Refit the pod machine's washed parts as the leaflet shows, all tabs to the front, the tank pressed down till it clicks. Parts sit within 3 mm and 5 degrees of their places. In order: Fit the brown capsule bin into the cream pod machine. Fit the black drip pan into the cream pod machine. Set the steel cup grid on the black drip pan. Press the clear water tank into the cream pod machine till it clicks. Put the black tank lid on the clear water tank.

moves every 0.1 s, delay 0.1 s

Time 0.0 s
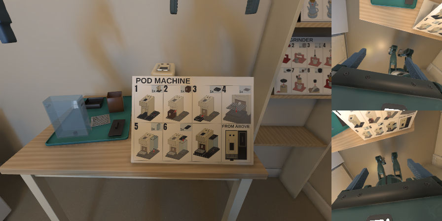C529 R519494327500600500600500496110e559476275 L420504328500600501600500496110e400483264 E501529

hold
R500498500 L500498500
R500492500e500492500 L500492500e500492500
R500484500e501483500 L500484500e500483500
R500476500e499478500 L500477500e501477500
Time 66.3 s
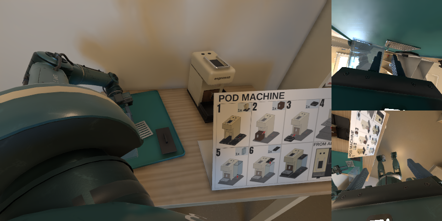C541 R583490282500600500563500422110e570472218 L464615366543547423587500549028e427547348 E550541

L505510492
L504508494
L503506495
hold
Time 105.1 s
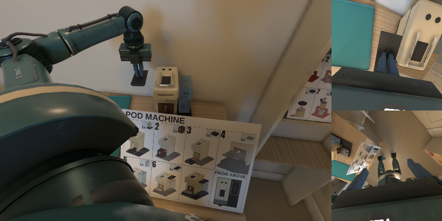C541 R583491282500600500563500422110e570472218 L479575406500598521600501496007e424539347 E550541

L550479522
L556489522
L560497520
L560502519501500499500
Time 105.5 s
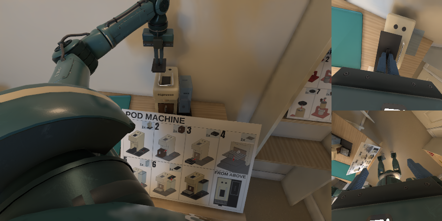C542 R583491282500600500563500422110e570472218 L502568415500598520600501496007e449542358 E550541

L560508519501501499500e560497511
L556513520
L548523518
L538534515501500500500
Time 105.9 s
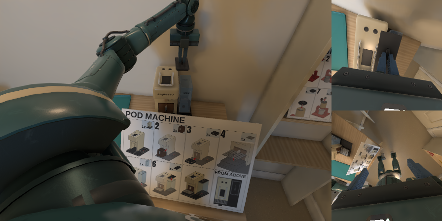C542 R583490282500600500563500422110e570472218 L523571422501598520600500495007e469541360 E550541

L525539513
L515537510
L508530507
L505522504
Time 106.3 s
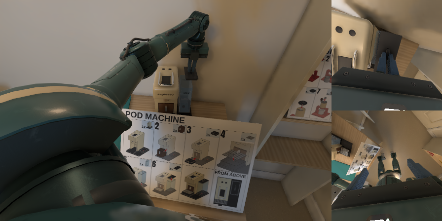C542 R583490282500600500563500422110e570472218 L534587426501598521600500495007e485545358 E550541

L502511502
L500504501
hold
hold
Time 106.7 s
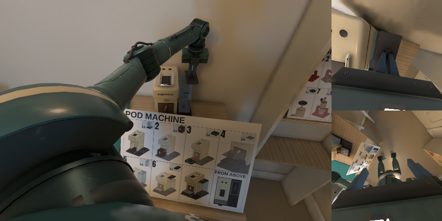C541 R583490282500600500563500422110e570472218 L534590427501598521600500495007e485546358 E550541

hold
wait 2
L495500500501501502500
L489501500502501504500
L486502500503500505500
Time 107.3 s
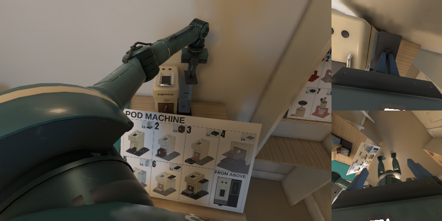C541 R583490282500600500563500422110e570472218 L532590427498597523600503494007e483547359 E550541

L487502501502500505500
L492504500
L497505500501500502500
L500506500
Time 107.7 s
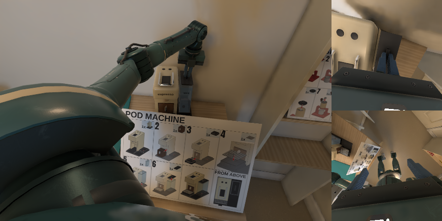C541 R583490282500600500563500422110e570472218 L528592427494597525600508494007e481548359 E550541

L501505500500500500500
L501503498
L501501497
L501500498
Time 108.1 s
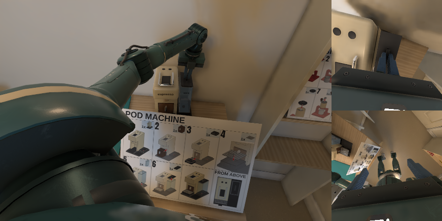C542 R583490282500600500563500422110e570472218 L529594426494597525600508495007e480549359 E550541

L501501499
L501502499
L500502499499500499500
L499503500499500497500
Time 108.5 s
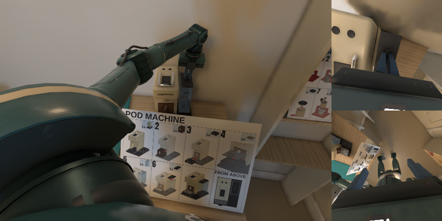C542 R583490282500600500563500422110e570472218 L529594426494597525600507495007e480549359 E550541

L499504500498500496500
L499504500498500496500
L499502501498500496500
L499501500
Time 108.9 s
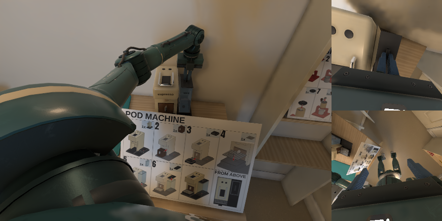C542 R583490282500600500563500422110e570472218 L529596427500597522600502494007e478550359 E550541

hold
hold
hold
L501500500500500500512
hold
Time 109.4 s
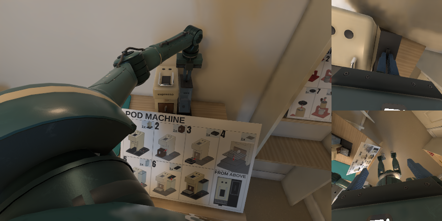C542 R583490282500600500563500422110e570472218 L528596427500598522600501495008e478550359 E550541

hold
hold
hold
hold
L499489499
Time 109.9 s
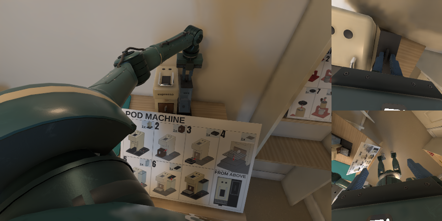C541 R583490282500600500563500422110e570472218 L529596427500597522600501495019e478550359 E550541

L500478495501500500500
L501475486502500499500e481492502
L501480475
L500485463501501500500
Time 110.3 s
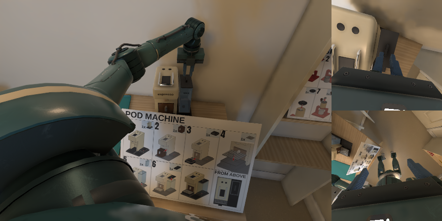C541 R583491282500600500563500422110e570472218 L529588422501597524600500495019e474548360 E550541

L502487454501501500521
L502486446501500499500
L501485441501500499500
L501485440501500499500
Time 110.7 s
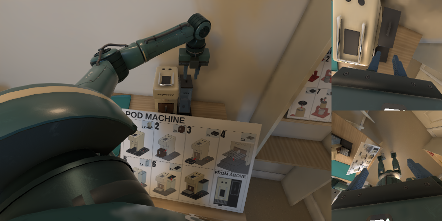C542 R583491282500600500563500422110e570472218 L529582403502596526600499494038e462549360 E550541

L501486444
L501487451500500500500e492496499
Re498500500 L500489460e497495500
L500491470500499501500e502496501
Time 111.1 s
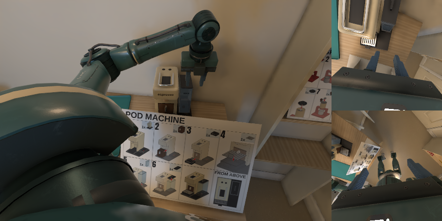C541 R583491282500600500563500422110e570472218 L529577381503596528600499493040e456549359 E550541

L500494479500499502500e503497501
L500496489e504494501
Le500496500
hold
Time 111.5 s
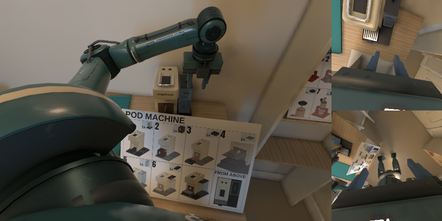C541 R583490282500600500563500422110e569472218 L529574373501596529600501495040e457546359 E550541

hold
hold
hold
hold
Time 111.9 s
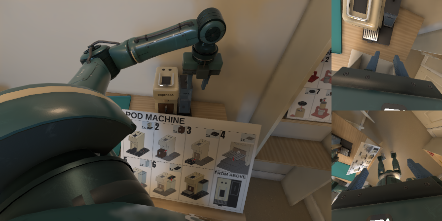C541 R583491282500600500563500422110e570472218 L529575373501596529600501495040e457546359 E550541

hold
hold
hold
hold
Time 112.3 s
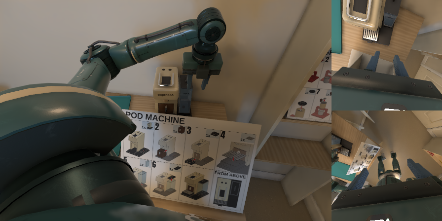C541 R583491282500600500563500422110e570472218 L529575373501596529600501495040e457546359 E550541

hold
